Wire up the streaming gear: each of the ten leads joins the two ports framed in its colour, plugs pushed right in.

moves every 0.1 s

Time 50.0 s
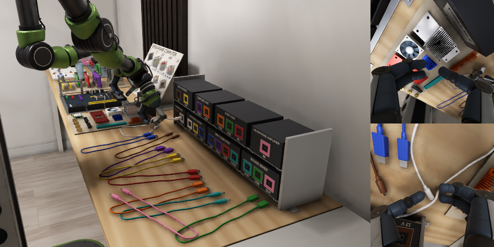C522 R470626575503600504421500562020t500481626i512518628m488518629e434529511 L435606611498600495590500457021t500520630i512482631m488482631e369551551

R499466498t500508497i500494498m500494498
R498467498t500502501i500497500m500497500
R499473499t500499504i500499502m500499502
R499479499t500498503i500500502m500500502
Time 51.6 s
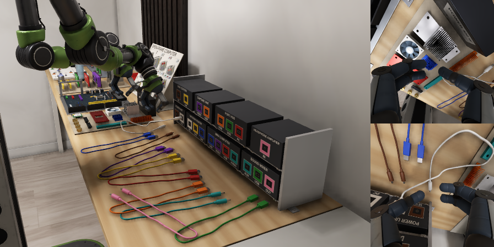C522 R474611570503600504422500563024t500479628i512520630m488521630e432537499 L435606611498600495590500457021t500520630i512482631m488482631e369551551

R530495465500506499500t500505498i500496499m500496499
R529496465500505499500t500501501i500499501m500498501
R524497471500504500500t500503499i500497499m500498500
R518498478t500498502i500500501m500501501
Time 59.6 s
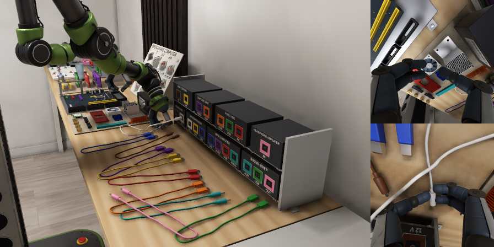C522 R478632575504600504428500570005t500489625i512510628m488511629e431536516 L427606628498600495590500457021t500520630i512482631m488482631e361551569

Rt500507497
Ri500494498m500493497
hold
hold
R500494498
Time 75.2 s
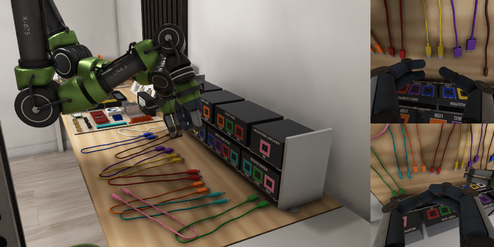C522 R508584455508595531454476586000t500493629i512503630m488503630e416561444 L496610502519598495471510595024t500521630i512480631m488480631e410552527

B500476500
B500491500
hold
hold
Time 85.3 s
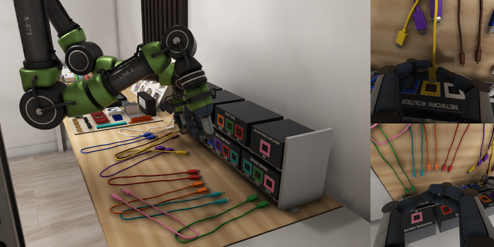C522 R514584443508595530454476586000t500493629i512503630m488503630e422561439 L503619534511599498460506592009t500515628i512488630m488488630e419551532

L504499502500501502500
L507499503
L508499504501501502500
L508499504
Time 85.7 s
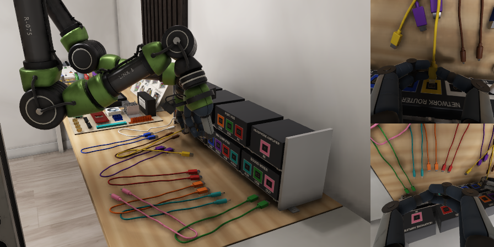C522 R514584443508595530454476586000t500493629i512503630m488503630e422561439 L505619535509600498461505592009t500515628i512488630m488488630e422549532

L506499504
L505499503
L505500503
L505500503
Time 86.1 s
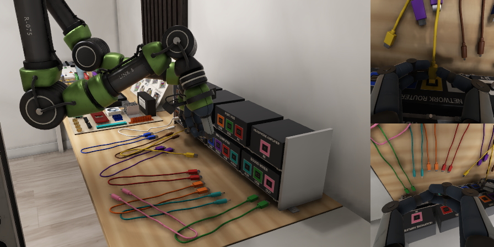C522 R514584443508595530454476586000t500493629i512503630m488503630e422561439 L507619536508600499461504592009t500515628i512488630m488488630e425547532

L505499503
L504499503t500491496
Lt500490495i500509495m500508496
Lt500489494i500510494m500509495
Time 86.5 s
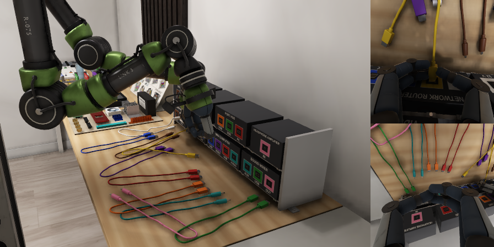C522 R514584443508595530454476586000t500493629i512503630m488503630e422561439 L508619536508600499461504592009t500515628i512488630m488488630e427546532

Lt500488493i500511494m500510495
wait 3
L502499502t500486492i500513493m500512494
L503498502t500480485i500518488m500517489
L506498503t500479484i500519488m500518489
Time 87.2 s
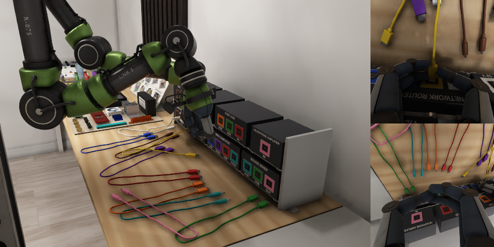C522 R514584443508595530454476586000t500493629i512503630m488503630e422561439 L508619536508600499461504592009t500514627i512488630m488488630e427546532

L508498504i500520487m500519488
L510497505
L512497506
L514497507t500479484i500519488
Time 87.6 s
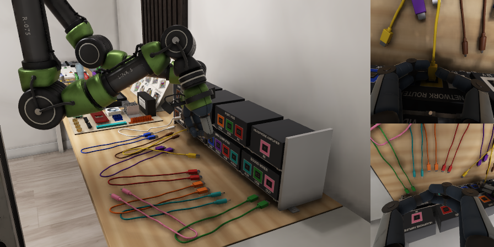C522 R513584443508595531454476586000t500493629i512503630m488503630e422561439 L509619537507600498461504592008t500513627i512488630m488488630e429545532

L515496507
L515496507
L517496508
hold
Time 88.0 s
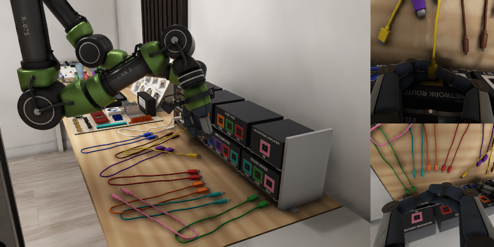C522 R513584443508595531454476586000t500493629i512503630m488503630e422561439 L510619537508600499461504592008t500513627i512488630m488488630e429544532

hold
L516495507499500501500
hold
hold
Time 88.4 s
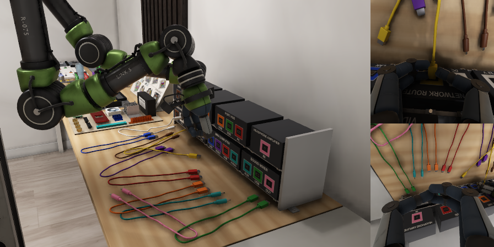C522 R513584443508595531454476586000t500493629i512503630m488503630e422561439 L510619537509600499462504592008t500513627i512488630m488488630e429545532

hold
hold
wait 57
L506498503
L498500499t500484489i500515492m500515492
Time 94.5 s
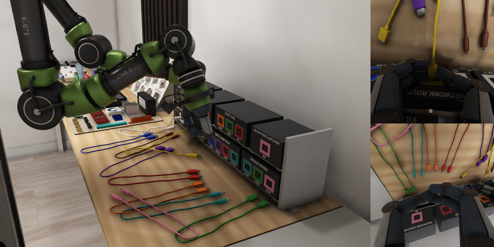C522 R513584443508595531454476586000t500493629i512503630m488503630e422561439 L510619537510600499462504592008t500513627i512488630m488488630e428545532

L496501498t500494497i500506498m500505498
Lt500501500i500499500m500499500
Lt500502500i500498500m500498500
Lt500503500i500497500m500497500
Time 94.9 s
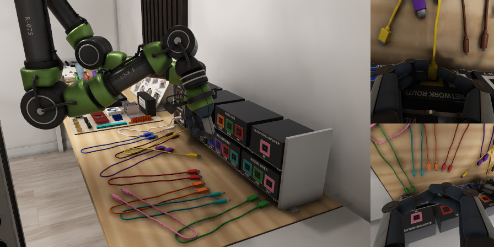C522 R514584444508595530454476586000t500493629i512503630m488503630e422561439 L510619537509600499462505592012t500516627i512486630m488487630e427546532

Lt500503500i500496500m500496500
hold
Lt500502500
L498497501t500501500i500498500m500497500
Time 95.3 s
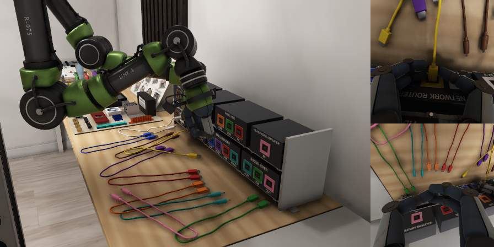C522 R514584443508595530454476586000t500493629i512503630m488503630e422561439 L509620537508600499461504592019t500519627i512483630m488483630e428546532

L496489499t500500501i500498500
L494480496500502500500t500501501i500498500m500497500
L495477483500510501500t500502502
L498480469500519501500
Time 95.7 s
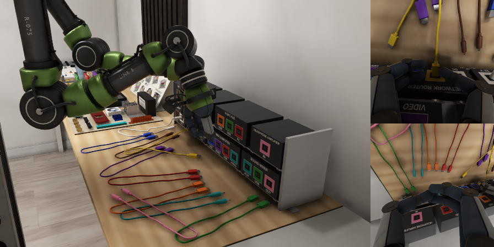C522 R514584443508595530454476586000t500493629i512503630m488503630e422561439 L508615535508600498465504593022t500520628i512481630m488481630e425547532

L501487456501528502500
L502493451502533502500
L503498451502533501500
L502501455501529500500
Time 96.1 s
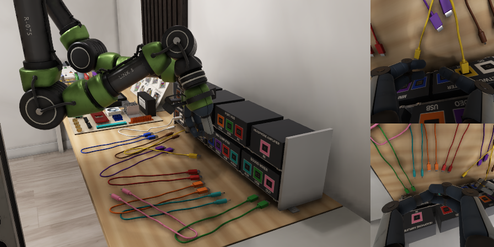C522 R514584443508595530454476586000t500493629i512503630m488503630e422561439 L509611519505600498499502600023t500521629i512481630m488480630e424547526

L501505464501522500500
L500507474500516500500
L500506485500509500500
hold
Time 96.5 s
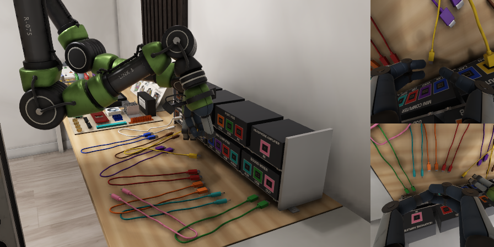C522 R514584443508595530454476586000t500493629i512503630m488503630e422561439 L510614508504600498521501598023t500521629i512481630m488480630e423547522

hold
hold
hold
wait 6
L498505500
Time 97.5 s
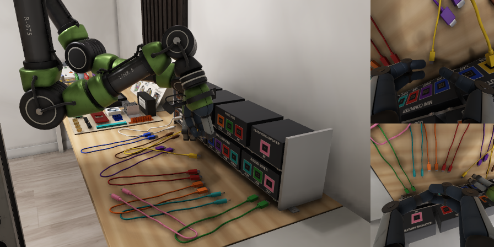C522 R514584443508595530454476586000t500493629i512503630m488503630e422561439 L510614508504600498522501598023t500521629i512481630m488480630e423547522

L498512500
L498521500500501499500
L498528500
L498532500501500499500
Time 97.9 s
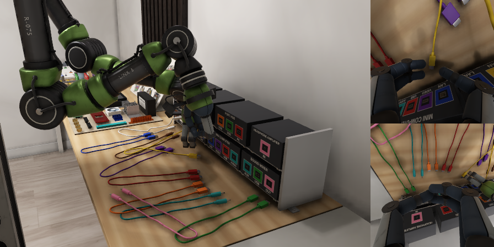C522 R514584443508595530454476586000t500493629i512503630m488503630e422561439 L510622508504600498522501597023t500521629i512481630m488480630e424546521

L498531500501500499500
L499527500
L499522500
L499515500
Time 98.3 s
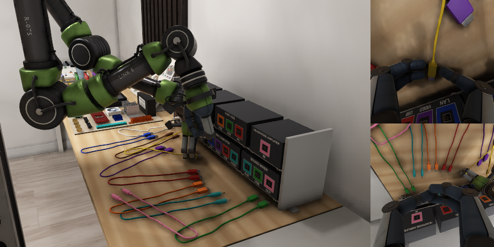C522 R514584443508595530454476586000t500493629i512503630m488503630e422561439 L510631508505600499522500597023t500521629i512481630m488480630e427544520

L499509501
hold
hold
L498503500t500502502i500499501
hold
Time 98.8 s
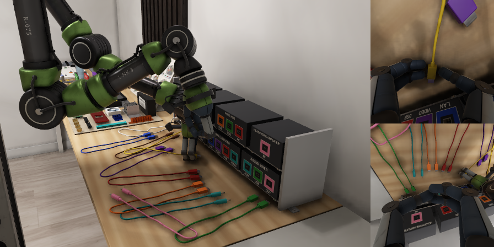C522 R514584443508595530454476586000t500493629i512503630m488503630e422561439 L510632508505600499522500597022t500520628i512481630m488480630e428543519

hold
Lt500502503
Lt500498502i500503501m500504500
L498502500t500497501i500504500m500505500
Lt500496501i500505500
L498502500t500496501i500505500m500505500
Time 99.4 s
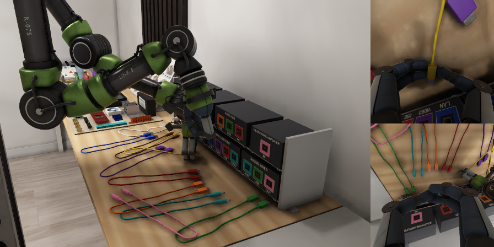C522 R514584443508595530454476586000t500493629i512503630m488503630e422561439 L510632508505600499522500597015t500517628i512485630m488484630e428543519

Lt500496501i500505500m500505500
Lt500499501i500505500m500505500
Lt500498499i500501499m500501499
L497502500t500493496i500505497m500505497
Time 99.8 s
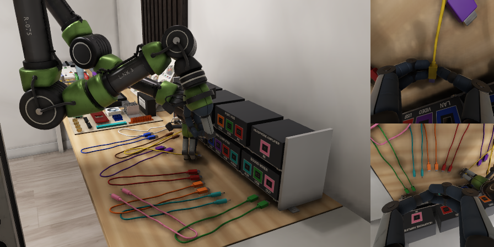C522 R514584443508595530454476586000t500493629i512503630m488503630e422561439 L510632508505600499522500597012t500516629i512487631m488487631e428543519

Lt500488492i500508494m500508494
Lt500488492i500509494m500509494
L497501501t500488493i500510495m500510495
L497501501
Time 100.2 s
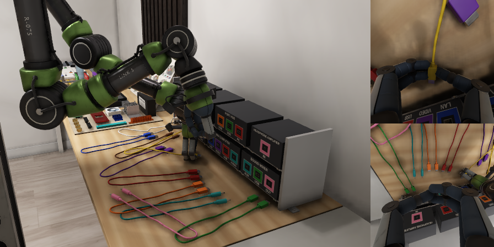C522 R514584443508595530454476586000t500493629i512503630m488503630e422561439 L510632508505600499522500597009t500513627i512487629m488487630e428543519

Lt500489495
L498502501
hold
hold
hold
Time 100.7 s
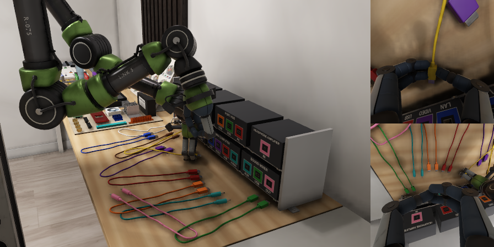C522 R514584443508595530454476586000t500493629i512503630m488503630e422561439 L510632508505600499522500597009t500513627i512487629m488487630e428543519

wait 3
L498501501
L498496501
L498489501
L495477499500502500500
L490467497500506499500
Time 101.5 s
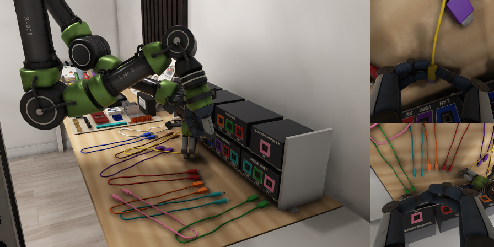C522 R514584443508595530454476586000t500493629i512503630m488503630e422561439 L510630508505600499522500597009t500513627i512487630m488487630e426544520

L480462496500511499500t500491495i500509495m500509495
L470464496500517500500t500490495i500510495m500510495
L459474496500521500500t500490494m500510494
L450486496500524500500
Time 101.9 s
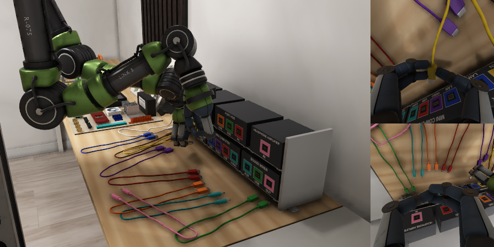C522 R514584443508595531454476586000t500493629i512503630m488503630e422561439 L501618506505600498539500592009t500513627i512487630m488487630e412553524

L444494497500527500500
L442498496500529500500
L442499497500530500500
L443500496500530500500
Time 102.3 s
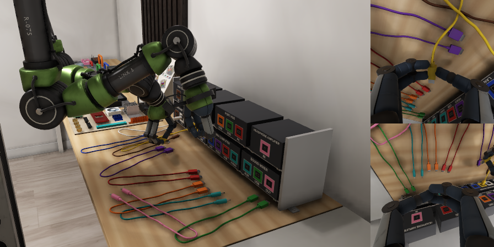C522 R514584443508595531454476586000t500493629i512503630m488503630e422561439 L482616505504600496567500574009t500513627i512487630m488487630e390560532

L444500497500530500500
L444500496500531500500
L444500496500531500500
L444500496500530500500
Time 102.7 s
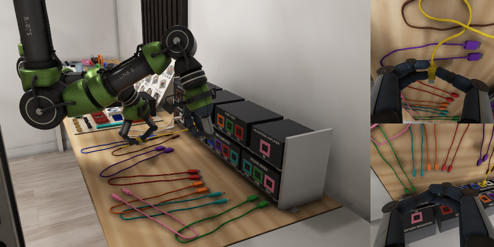C522 R514584443508595530454476586000t500493629i512503630m488503630e422561439 L463616503503600496589499545009t500513627i512487630m488487630e371561541

L443500496500529500500
L443501496500528501500
L445504497499526501500
L451509497499523500500
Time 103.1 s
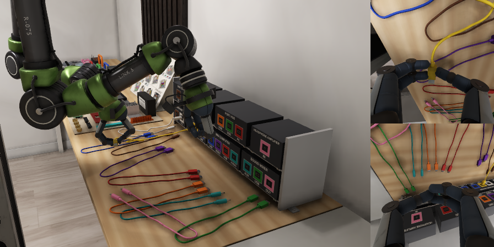C522 R514584443508595530454476586000t500493629i512503630m488503630e422561439 L444617502501600495599500513009t500513627i512487630m488487630e357558553

L466521498499519500500
L482531498500515500500t500491496m500509495
L494534499500510501500t500494497i500508496m500507496
L498529500
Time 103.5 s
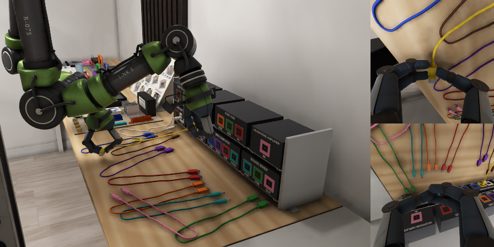C522 R514584443508595530454476586000t500493629i512503630m488503630e422561439 L435624501500600495600500495009t500513628i512487630m488487630e352556558

L500518500
Li500507496
hold
hold
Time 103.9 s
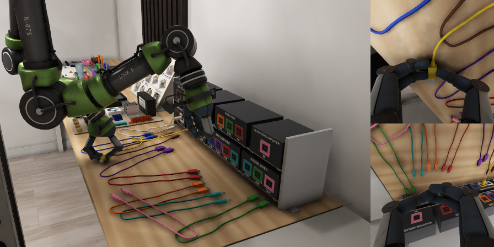C522 R514584443508595530454476586000t500493629i512503630m488503630e422561439 L436630501499600495600500492009t500514628i512487630m488487630e352556558

hold
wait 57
L499499500t500495498i500505497m500504498
L499497500t500499500i500501500m500501500
L499488500t500501500i500499500m500499500
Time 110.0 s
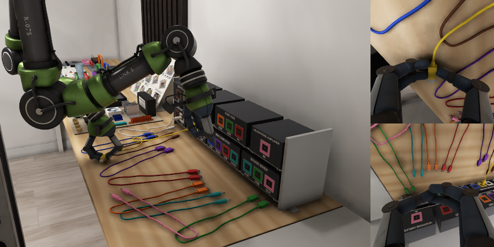C522 R514584443508595530454476586000t500493629i512503630m488503630e422561439 L436630501499600495600500492011t500515629i512487630m488487630e352556558

L499477501500498500500
L502467506500489500500t500501499i500499499m500499499
L505462514500479500500t500502499i500497499m500498499
L510469525500469500500t500504500i500495500m500496500
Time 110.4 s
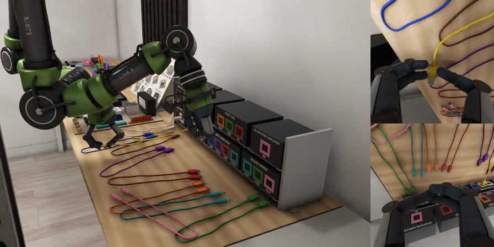C522 R514584443508595530454476586000t500493629i512503630m488503630e422561439 L437619504500600494600500507015t500517628i512484630m488485630e351556558

L515479534500464500500t500504500i500496500m500496500
L518488539500461500500
L518493539500461500500t500501500i500498500m500498500
L518495538501460500500t500501501
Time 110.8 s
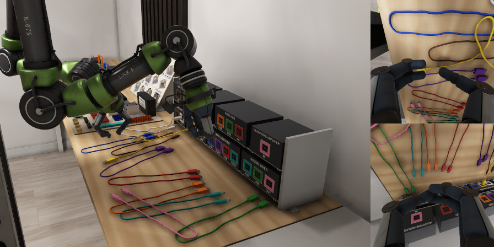C522 R514584443508595530454476586000t500493629i512503630m488503630e422561439 L442615515502600494589501545022t500520628i512481630m488481630e350557554

L517496537501460500500
L517496536501459500500
L516497536501459500500i500500501
L516497535501459500500
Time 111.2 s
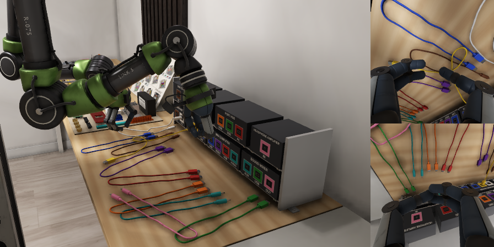C522 R514584443508595530454476586000t500493629i512503630m488503630e422561439 L449613529505600496553501585023t500521629i512480630m488481630e355559547

L516496535501460500500
L517496536501460500500
L517496537501460500500
L518496539501460500500
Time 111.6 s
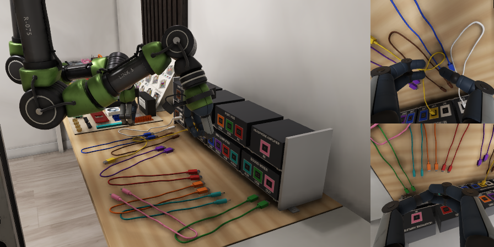C522 R514584443508595530454476586000t500493629i512503630m488503630e422561439 L455612542506600499508501600023t500521629i512480631m488481630e364560541

L519495541500461500500
L519495541500465500500
L517496539500469500500
L515496533501476501500
